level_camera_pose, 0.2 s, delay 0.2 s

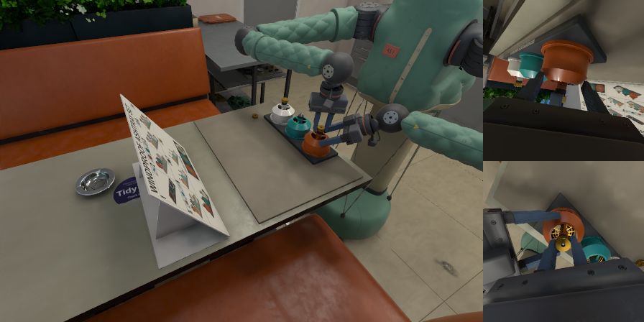R 281 483 701, 0 100 0, -99 0 13, 27. L 300 513 691, -77 56 31, -38 0 -93, 73. Base. Camera 1351, 1 68 74, 100 -1 0
R570621425500600500401500513027 L575628423423556531462500407073 B500500500

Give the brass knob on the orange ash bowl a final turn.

R570622425500600500451500587018 L575630423424557531463501407072
